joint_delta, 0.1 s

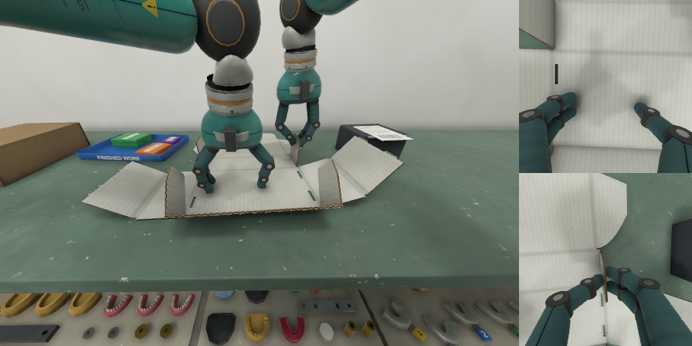R joints 105 29 -103 57 -76 71 -48, 604 -89 925, 13 -10 -99, 8 -99 11, 0, tips 0 -10 145, 12 7 147, -12 6 147. L joints 85 36 -78 97 -111 82 -6, 479 47 881, 22 5 -97, 7 -100 -3, 82, tips 0 50 146, 12 -49 147, -12 -49 146. Torso joints 482. Base. Head 0 30. Camera 198 0 1063, 87 0 -50, 0 -100 0

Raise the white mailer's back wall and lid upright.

R511519490549477472539501t500512494i500490496m500489496 L496498495498496499501485t500496500i500500500m500503501
